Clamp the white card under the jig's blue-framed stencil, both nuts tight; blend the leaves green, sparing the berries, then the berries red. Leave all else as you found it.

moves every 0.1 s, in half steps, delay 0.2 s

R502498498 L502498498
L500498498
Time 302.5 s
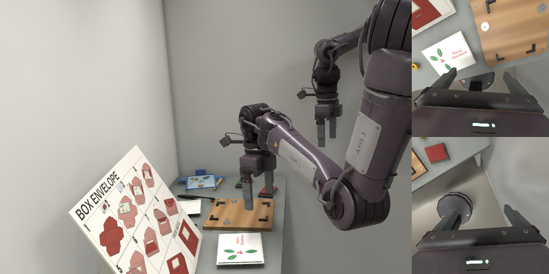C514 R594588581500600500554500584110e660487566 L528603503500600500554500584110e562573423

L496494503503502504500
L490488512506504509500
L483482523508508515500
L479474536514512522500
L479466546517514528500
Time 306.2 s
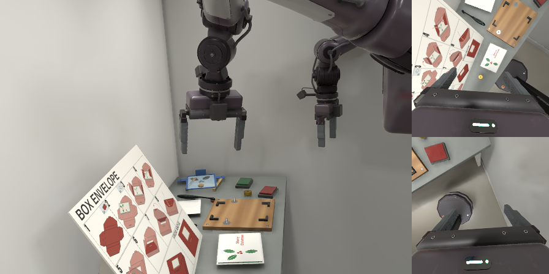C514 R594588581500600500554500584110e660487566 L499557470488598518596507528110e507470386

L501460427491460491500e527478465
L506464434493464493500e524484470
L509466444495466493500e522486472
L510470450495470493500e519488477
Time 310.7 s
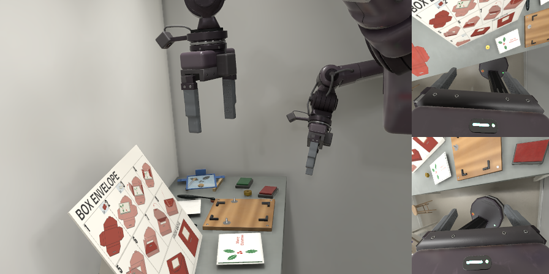C514 R567598540467585458516549586110e663525562 L502536436500600500554500584110e522462364

R434466393498458523500e416522509
R443464396501456522500e412512510
R453464398505456521500e410502508
R464466402507454519500e408492506
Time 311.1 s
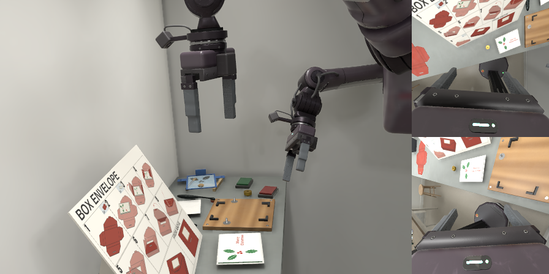C514 R551592517468577445481551584110e647532564 L502536436500600500554500584110e522462364

R476468411511454519500e408480505
R485474419513454516500e409470502
R495480428517454516500e413462498
R501486441519454515500e416456493
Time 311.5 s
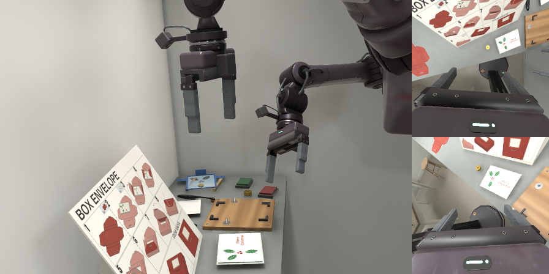C514 R542585495477576440446541573110e627531565 L502536436500600500554500584110e522462364

R507492454522456513500e422448492
R511498468524460510500e429446489
R515502479524462508500e435442484
R515506492526464508500e440438481
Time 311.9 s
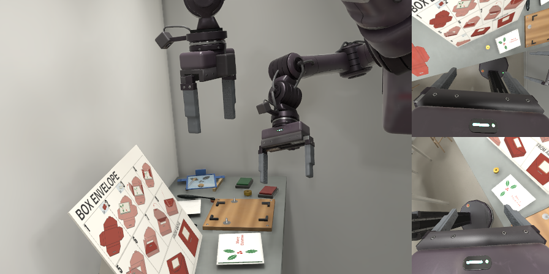C514 R542582482489583445419525554110e609521564 L502536436500600500554500584110e522462364

R515508504528466508500e444436479
R514510512527470506500e452436477
R511510520527472504500e460440476 Le499496504
R509508529525476504500e468442475
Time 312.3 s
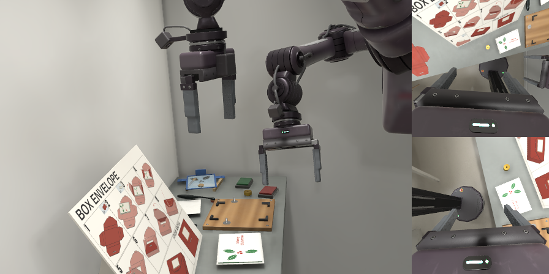C514 R544584479497592461406510532110e596507560 L502537435500600500554500584110e522462364

R509506533525478502500e472448474
R507504533523480502500e476450474
R505504534521484503500e480456475 L504498501
R505502534518486501500e484464478
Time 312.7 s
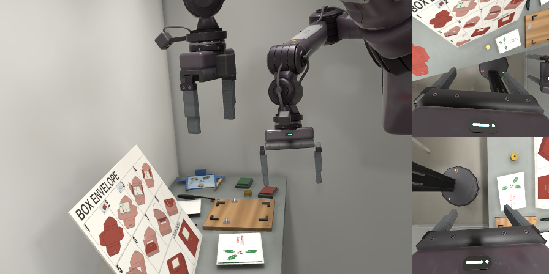C514 R546586485500598479401503515110e588494555 L502536435500600500554500584110e522462364

R505500532516488501500e489468481
R504498528514492502500e492474485
R503498522510494500500e492482485
R503498516508496499500e492486487
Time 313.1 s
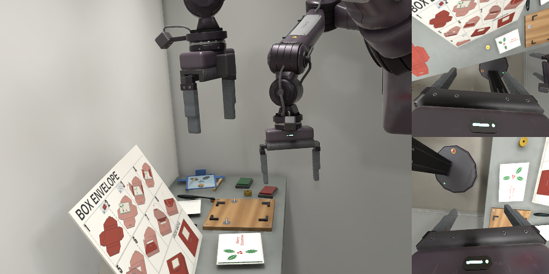C514 R546587492500600493400500504110e585486551 L502536435500600500554500584110e522462364

R502498510
R503500504502498502500
hold
R504498499500500500500
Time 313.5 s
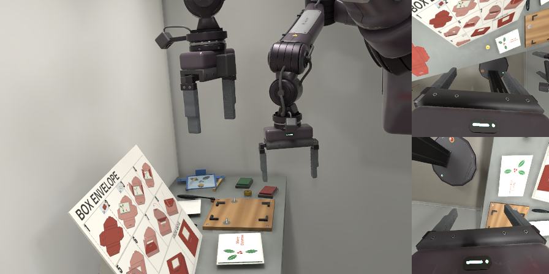C514 R546587495501600500400501500110e584482549 L502536435500600500554500584110e522462364

hold
hold
R502506502e500508500 L504506499e495508507
R502522502e500522500 L504520499e495524507
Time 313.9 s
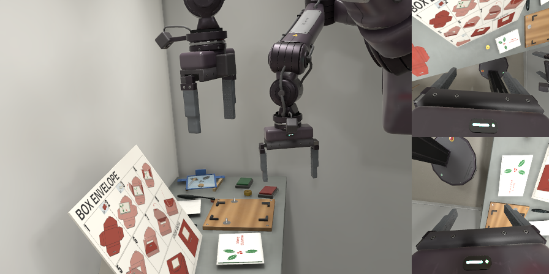C514 R546587496500600500400500500110e584482549 L502536436500600500554500584110e522462364

R504538499e498538500 L502536502e497536507
R504546499e498546500 L502546502e495542507
R502546502e498546500 L504548499e495542505
R502542502e498542500 L504542499e497538505
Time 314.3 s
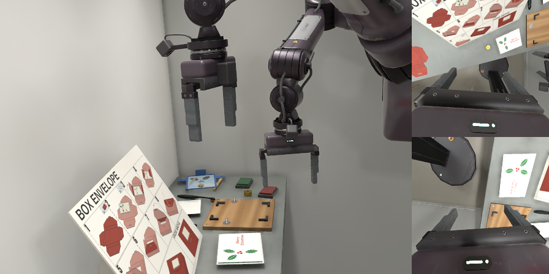C514 R546592496500600500400500500110e584487548 L502541436500600500554500584110e522467364

R504534499e500538500 L504534499e499534506
R504520499e504528499 L504520501e501528508
hold
hold
